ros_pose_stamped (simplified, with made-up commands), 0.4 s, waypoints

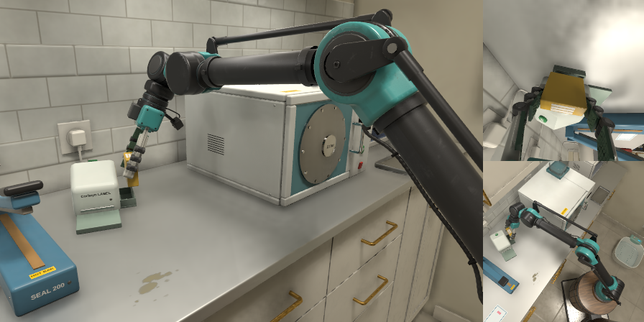R 724 645 990, -17 39 -90, -92 -39 0, 69. Camera -101 358 1274, 95 0 -31, 1 -100 2
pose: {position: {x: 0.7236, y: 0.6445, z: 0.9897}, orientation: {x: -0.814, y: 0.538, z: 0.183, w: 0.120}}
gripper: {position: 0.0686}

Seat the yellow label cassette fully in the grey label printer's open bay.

pose: {position: {x: 0.7135, y: 0.6544, z: 0.9837}, orientation: {x: -0.813, y: 0.540, z: 0.180, w: 0.123}}
gripper: {position: 0.0551}
